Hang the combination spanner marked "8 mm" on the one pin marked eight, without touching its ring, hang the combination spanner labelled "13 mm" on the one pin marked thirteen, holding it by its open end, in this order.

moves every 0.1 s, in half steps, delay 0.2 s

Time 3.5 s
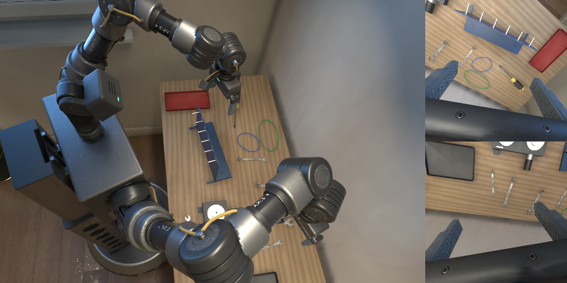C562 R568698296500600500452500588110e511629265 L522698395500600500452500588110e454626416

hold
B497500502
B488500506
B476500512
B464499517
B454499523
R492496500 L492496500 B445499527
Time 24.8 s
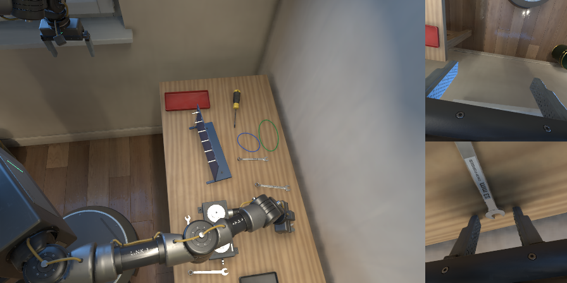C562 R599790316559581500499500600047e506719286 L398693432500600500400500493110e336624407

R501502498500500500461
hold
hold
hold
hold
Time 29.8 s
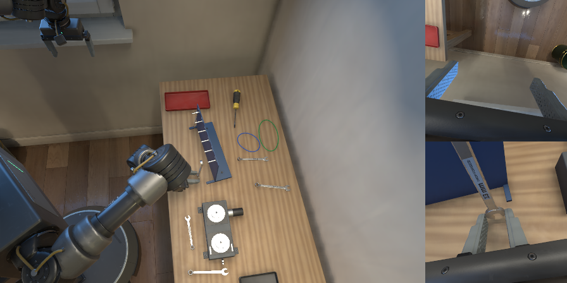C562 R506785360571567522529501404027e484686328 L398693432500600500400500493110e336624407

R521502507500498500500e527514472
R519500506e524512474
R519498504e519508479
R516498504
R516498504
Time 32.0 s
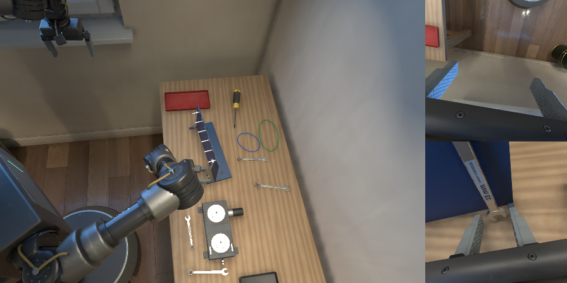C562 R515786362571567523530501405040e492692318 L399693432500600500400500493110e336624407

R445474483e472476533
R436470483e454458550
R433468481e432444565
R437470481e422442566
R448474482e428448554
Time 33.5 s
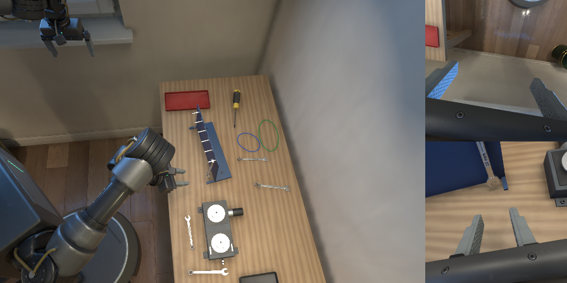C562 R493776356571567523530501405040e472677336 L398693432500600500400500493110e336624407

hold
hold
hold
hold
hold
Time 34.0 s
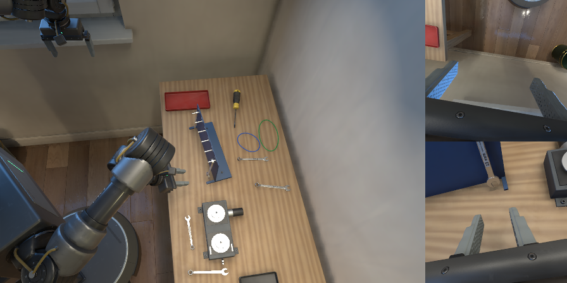C562 R493776356571567523530501405040e472677336 L398693432500600500400500493110e336624407

R500500500
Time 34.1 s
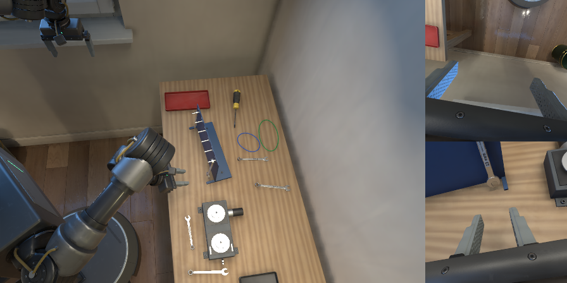C562 R493776356571567523530501405040e472677336 L398693432500600500400500493110e336624407

done
